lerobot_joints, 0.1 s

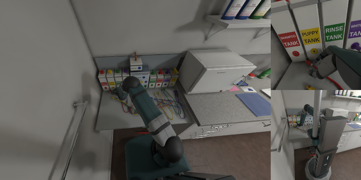R joints -22 65 91 -34 64, 693 302 872, 29 71 -64, 92 -40 -2, 15, tips 15 25 125, 16 68 125, 6 43 74. Torso joints 712. Base. Head -10 49. Camera 17 160 1661, 64 -11 -76, -17 -99 0
{"j1.pos": -22.5, "j2.pos": 65.0, "j3.pos": 90.8, "j4.pos": -33.9, "j5.pos": 64.4, "grip.pos": 16, "thumb_x.pos": 15.0, "thumb_y.pos": 25.4, "thumb_z.pos": 124.7, "index_x.pos": 15.7, "index_y.pos": 68.4, "index_z.pos": 125.2, "middle_x.pos": 6.1, "middle_y.pos": 43.4, "middle_z.pos": 74.2, "t1.pos": 712.2, "forward.pos": 0.0, "left.pos": 0.0, "turn_left.pos": 0.0, "pan.pos": -9.7, "tilt.pos": 49.3}

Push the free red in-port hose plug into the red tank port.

{"j1.pos": -22.6, "j2.pos": 66.8, "j3.pos": 89.3, "j4.pos": -34.7, "j5.pos": 63.9, "grip.pos": 16, "thumb_x.pos": 15.2, "thumb_y.pos": 25.3, "thumb_z.pos": 124.7, "index_x.pos": 14.7, "index_y.pos": 68.0, "index_z.pos": 126.0, "middle_x.pos": 5.8, "middle_y.pos": 43.5, "middle_z.pos": 73.8, "t1.pos": 712.2, "forward.pos": 0.0, "left.pos": 0.0, "turn_left.pos": 0.0, "pan.pos": -9.8, "tilt.pos": 49.3}
